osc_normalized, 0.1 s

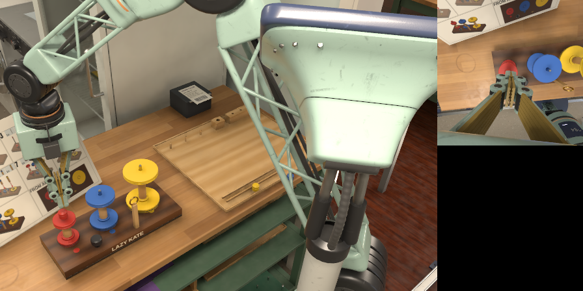R 623 350 193, 1 0 -100, -25 -97 0, 0. Base. Camera -236 603 1012, 59 -52 -62, -64 -77 4

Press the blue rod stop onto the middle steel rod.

[-0.031, -0.122, 0.062, 0.000, -0.001, 0.007, 0.59, 0.000, 0.000, 0.000]
